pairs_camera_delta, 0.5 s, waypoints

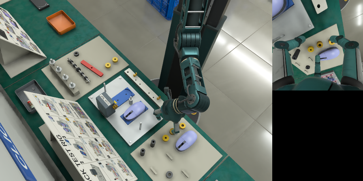R 149 132 1060, 1 47 88, 96 23 -13, 79, tips 0 -48 152, 42 24 153, -42 24 152. Base. Camera 1051, 3 -50 -86

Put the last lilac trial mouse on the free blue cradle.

position x=+92 y=+58 z=-12 rotation rx=+0.4 ry=+2.4 rz=+3.4 grip=-1 thumb thumb_x=+0 thumb_y=+0 thumb_z=+0 index index_x=+0 index_y=+0 index_z=+0 middle middle_x=+0 middle_y=+0 middle_z=+0 | base forward=+0 left=+0 turn_left=+0.0
